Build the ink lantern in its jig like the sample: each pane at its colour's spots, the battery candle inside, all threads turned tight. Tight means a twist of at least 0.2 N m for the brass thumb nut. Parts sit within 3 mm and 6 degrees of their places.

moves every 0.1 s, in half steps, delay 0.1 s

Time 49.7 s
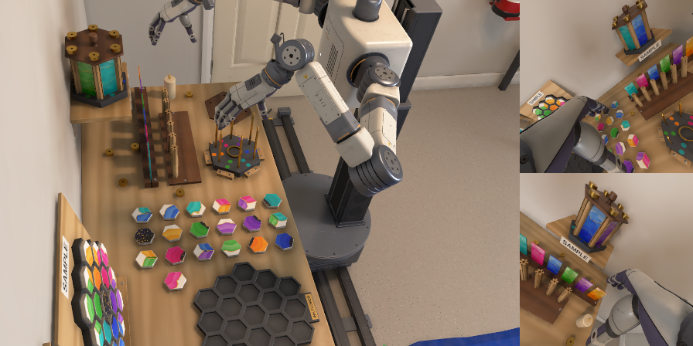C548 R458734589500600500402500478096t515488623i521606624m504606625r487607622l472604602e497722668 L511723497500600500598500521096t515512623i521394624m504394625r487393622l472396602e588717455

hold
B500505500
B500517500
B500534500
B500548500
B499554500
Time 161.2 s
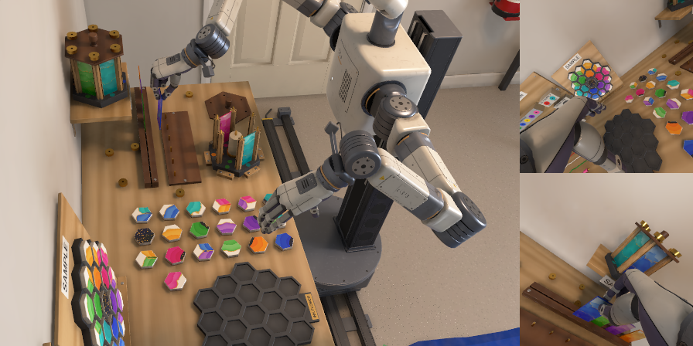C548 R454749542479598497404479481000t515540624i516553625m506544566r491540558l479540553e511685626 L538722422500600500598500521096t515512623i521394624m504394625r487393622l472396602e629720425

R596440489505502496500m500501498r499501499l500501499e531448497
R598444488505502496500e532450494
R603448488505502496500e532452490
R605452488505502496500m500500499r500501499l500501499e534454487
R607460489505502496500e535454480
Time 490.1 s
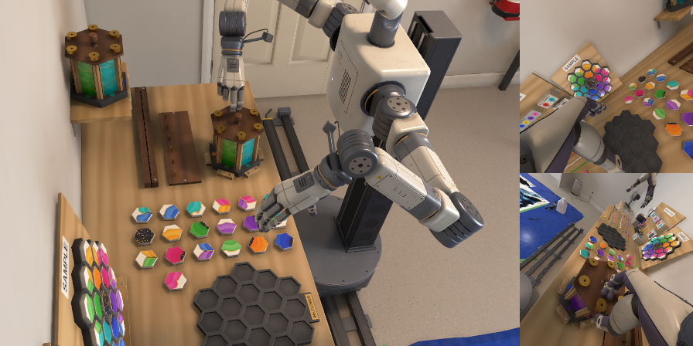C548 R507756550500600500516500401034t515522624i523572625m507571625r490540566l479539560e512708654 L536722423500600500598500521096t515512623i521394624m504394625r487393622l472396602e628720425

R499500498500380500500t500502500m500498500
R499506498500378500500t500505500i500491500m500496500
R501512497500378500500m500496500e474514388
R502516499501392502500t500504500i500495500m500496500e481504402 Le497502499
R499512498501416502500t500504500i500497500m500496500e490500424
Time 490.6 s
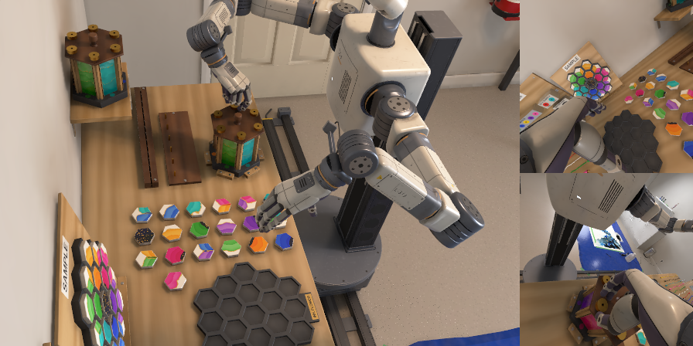C548 R507757550501600499593499462026t515526624i523565625m507568625r490540566l479539560e503720633 L536722422500600500598500521096t515512623i521394624m504394625r487393622l472396602e628720425

R500506500503464501500t500504500m500496500e496498463
R501506502503518501500t500504500i500501500m500497500 Le500502500
R499502503501568502500t500504499i500501500m500500499l500500499
R498500501501600502500t501508498i500497499m500497499r500500497l500500498
R501502502500614500500l501500497
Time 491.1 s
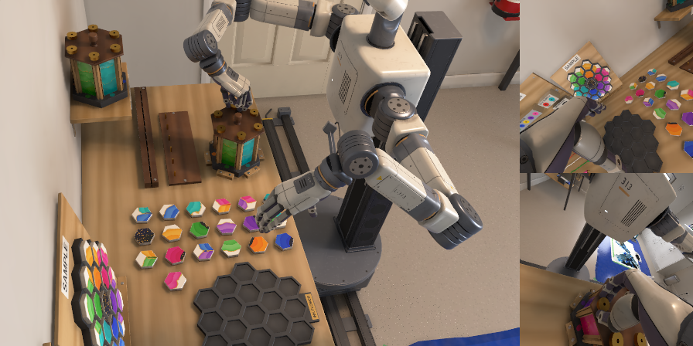C548 R507758550500600500597500477020t515529624i524565625m507564625r490540566l479539560e503720629 L536722422500600500598500521096t515512623i521394624m504394625r487393622l472396602e628720425

R500498500500620500500t502508498i500495499m499496499e529480602
R502498499498620501500t503509498m499495499r500500497l501501497
R502498499498618501500e536454583
R503498501498610501500i499495499m500496499r500500497l500500498e535440562
R502498499498600501500r500500497l500500498
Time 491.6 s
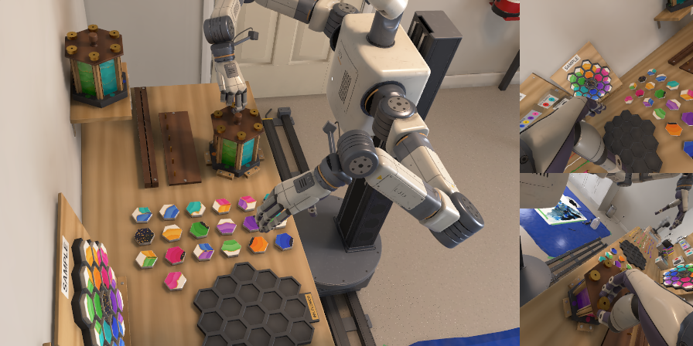C548 R507759550500600501535501406018t514530624i524563625m506562625r491540561l480540555e509715651 L536722422500600500598500521096t515512623i521394624m504394625r487393622l472396602e628720425

R502498499498592501500t503509498l500500498
R502498499498590501500r500501497l500501498e515440501
R502500499500590500500e508436477
R501500497500592500500
R503500497501598502500t503509498r499501499l500501499
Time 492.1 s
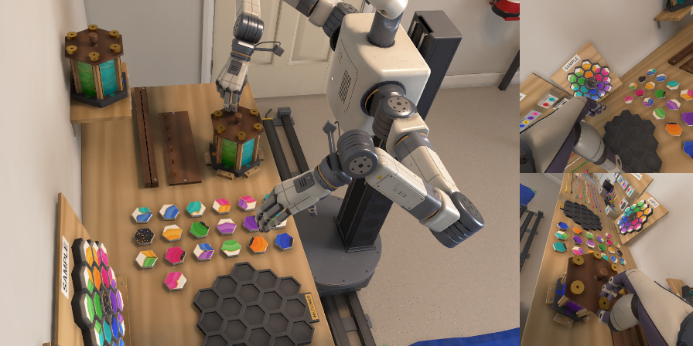C548 R507759550501600501457501410018t514530624i524564625m506563625r491541558l479540553e514700655 L536722422500600500598500521096t515512623i521394624m504394625r487393622l472396602e628720425

R501498497501606502500e484454418
R501498497501612502500
R501498497501616502500r500501499l500501499e486454381
R501500497501620502500
R499500498501622502500e497474375
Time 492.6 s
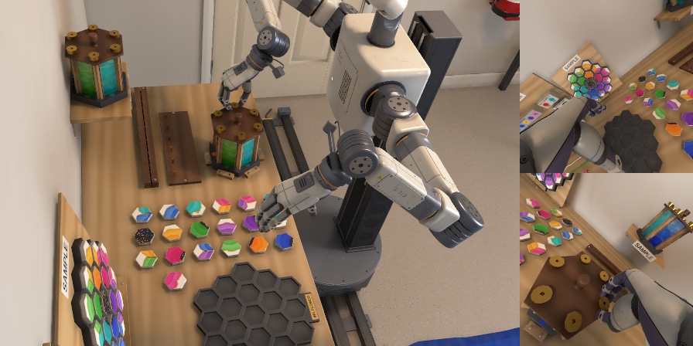C548 R507759550501600500403501477018t514530624i524563625m506562625r490542557l478541552e511690635 L536722422500600500598500521096t515512623i521394624m504394625r487393622l472396602e628720425

R499498498501620502500
R499498498503620501500e511480395
R499500498503620501500e525464404
R499498498503616501500t503507498i499496499m500498499r500501500e536454415
R499498498503600501500t501501500i500499500m500499500r500501500e537458434
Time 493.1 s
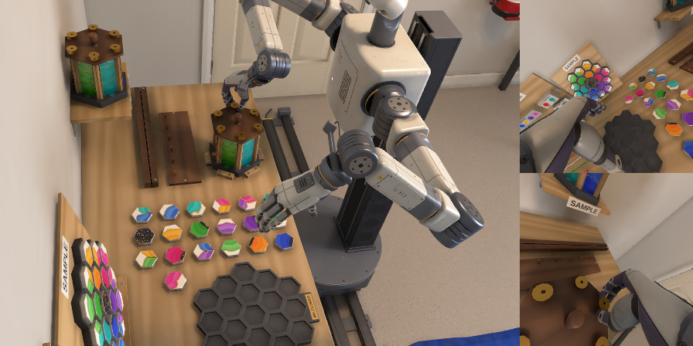C548 R507759550501600500429501571016t514531624i524563625m506562625r490542556l478542551e512684609 L536722422500600500598500521096t515512623i521394624m504394625r487393622l472396602e628720425

R497498499501578502500t499497500i500503500m500502500r500499500e530468454
R498498501500544500500t499495500i500504500m500504500r500499500
R498498501500518500500t500494500i500506500m500506500
Rt501492500i500508500m500509500r500500503l500498504
Rt501494500i500505500m500506500r500499504l500499503
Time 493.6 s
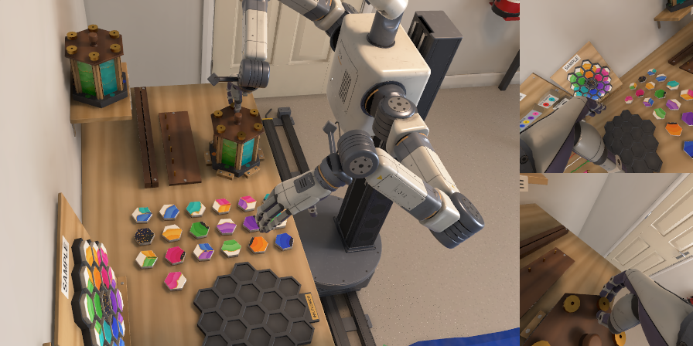C548 R507758550500600500477500597022t513528624i524565625m506565625r490542556l478542551e518678599 L536722422500600500598500521096t515512623i521394624m504394625r487393622l472396602e628720425

Rt501497500r500498508l500498506
Rl500499503
R500500500500496500500l500500503
R500496500500476500500r500500502l500500502
R500490500500448500500r500500502
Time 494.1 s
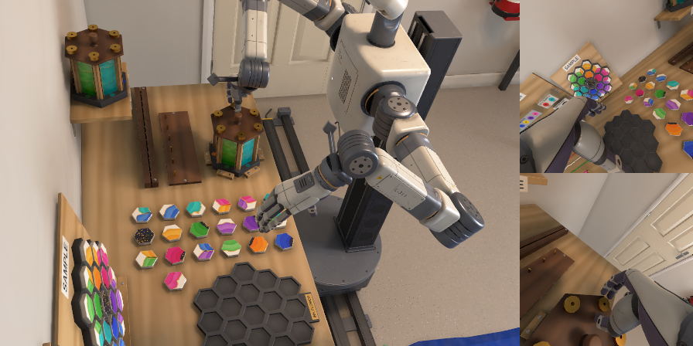C548 R507758550500600501477500597035t515522624i524571625m506571625r490540564l478540557e518678599 L536723422500600500598500521096t515512623i521394624m504394625r487393622l472396602e628720425

R500486500500416500500e508474538
R501486502500394500500l501500501e507474557
R501490502500384500500e503480574
R501496502500382500500e496492589
R500500500499382498500l500499501
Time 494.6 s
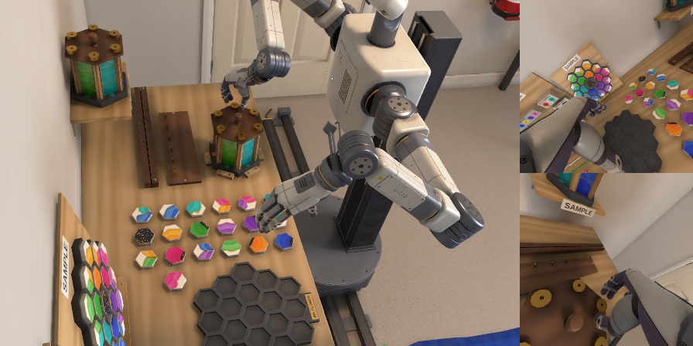C548 R507756550500600501419500559035t515522624i524571625m506571625r490540566l479540559e519673609 L537723422500600500598500521096t515512623i521394624m504394625r487393622l472396602e628720425

R500500500499380498500e493518616
R500500500500380500500
R501500502498382501500e500542627
R501502502498390501500
R498502501499396498500e510538593
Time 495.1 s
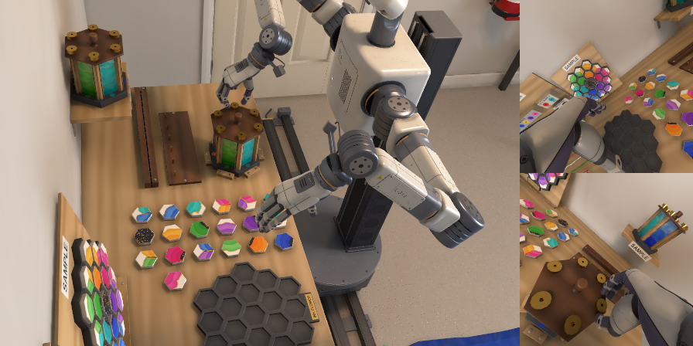C548 R507756550500600501408500462035t515522624i524571625m506571625r490540566l479539560e517678637 L536722422500600500598500521096t515512623i521394624m504394625r487393622l472396602e628720425

R496500500499406498500
R496498500497414499500e507532551
R498500501497420499500
R498500501500420500500e477580528
R499502498500416500500e462618517
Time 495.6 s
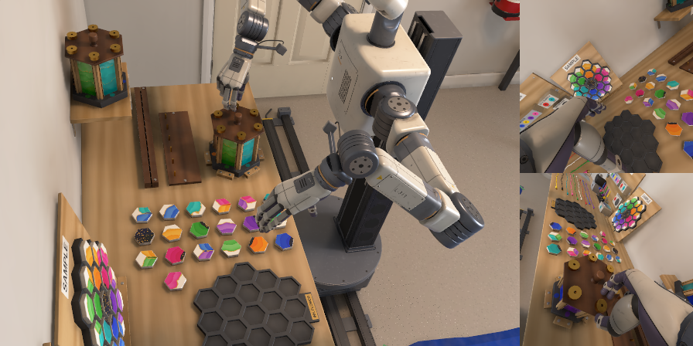C548 R507756550500600500463500407035t515522624i524571625m506571625r490540566l479539560e518688653 L536722422500600500598500521096t515512623i521394624m504394625r487393622l472396602e628720425

R498502501500412500500e458634501
R498502501500402500500e459622473
R498502501500392500500
R499502498500382500500
R499500498500378500500t500503500i500497500m500497500
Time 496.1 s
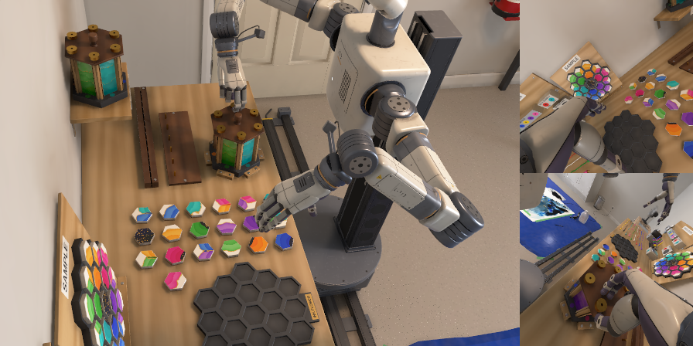C548 R507756550500600501540501408035t515522624i524571625m506571625r490540566l479539560e509715651 L536722423500600500598500521096t515512623i521394624m504394625r487393622l472396602e628720425

R501506497500378500500t500505500i500496500m500496500
R502512499500380500500i500496500e477514395
R500514500500398500500t500504500i500496500m500496500e486502407 Le500500500
R500512500501420502500t500504500i500496500m500496500e492494430
R500510500503470501500i500496500m500496500
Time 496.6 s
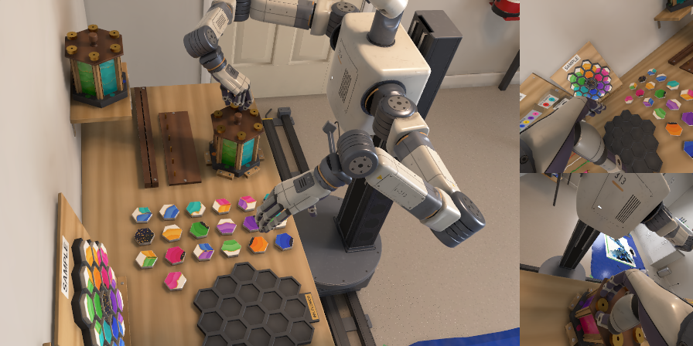C548 R507757550501600499599499483025t515526624i524567625m506567625r490540566l479539560e502721627 L536722422500600500598500521096t515512623i521394624m504394625r487393622l472396602e629719425

R499502498503524501500t500499500i500501500m500501500
R498500501501574502500t500504499i499500500m500500499r500500499l500500499
R499500503501602502500t501506498i499498499m500499499r500500497l501500497e514496593
R501500502500616500500t501508498i499496499m500496499
R501500502500620500500t501508498i500496499r500500497
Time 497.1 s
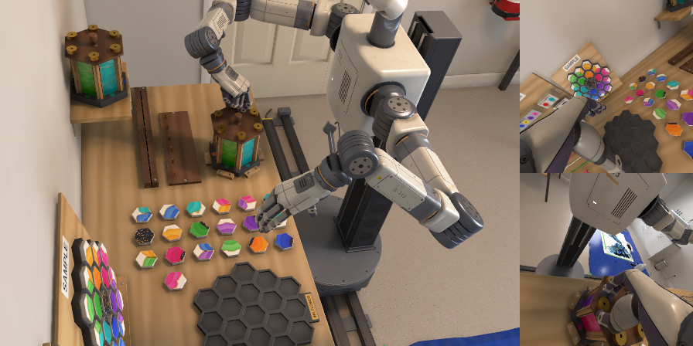C548 R507759550500600500592500460021t514529624i523565625m506565624r490540565l479539559e503722633 L536722422500600500598500521096t515512623i521394624m504394625r487393622l472396602e628720425

R502500499498622501500t502508498i500496499r500500497l501500497e534474600
R502498499498618501500r500500497e536448583
R502498499498610501500m500497499r500500497
R502498499498598501500r500500497l500500498e527438537
R502500499498592501500l500500498
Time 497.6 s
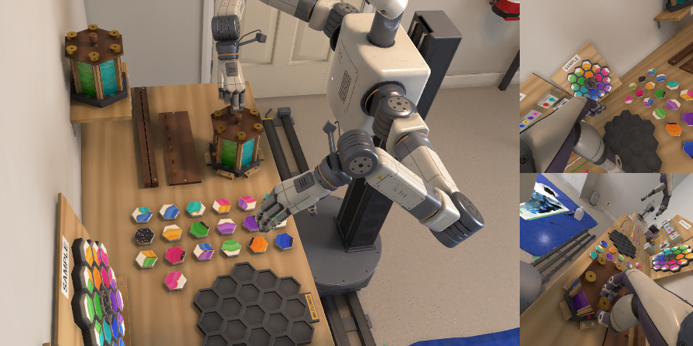C548 R507759550500600501516501401019t514530623i524564625m506564624r491539561l480539555e511713654 L536722423500600500598500521096t515512623i521394624m504394625r487393622l472396602e628720425

R501498497498590501500e513442499
R501498497500590500500r499501498l500501499e505442479
R501498497501592502500
R501500497501598502500
R501500497501604502500t503508498r500501499l500501499e481458417
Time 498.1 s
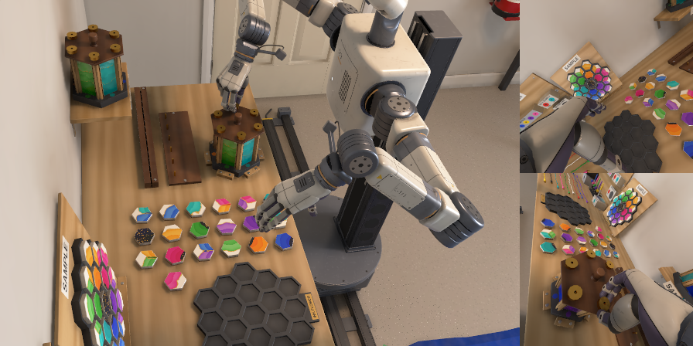C548 R507759550501600500443501418019t514530623i524564625m506564624r490540558l479540552e513700653 L536722423500600500598500521096t515512623i521394624m504394625r487393622l472396602e628720425

R499498498500610500500
R499498498501618502500e483456378
R499498498503620501500i499496499r500502499l500501499
R499498498503620501500e496476373
R499500498503620501500e503482385
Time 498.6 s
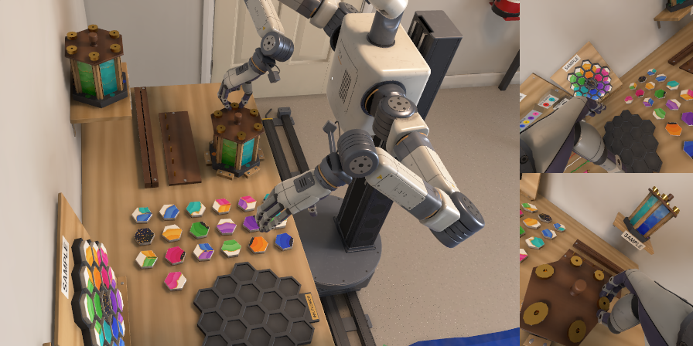C548 R507759550501600499400501499019t514530624i524564625m506563624r490541557l478541551e509691629 L537722422500600500598500521096t515512623i521394624m504394625r487393622l472396602e628720425

R499500498503622501500e523454393
R499498498502620499500e539438401
R497498499502618499500t502507499i499497500e542442415
R498498501502602499500t501502500i500499500m500499500e539458434
R498498501502578499500t500499500i500501500m500501500e529472452
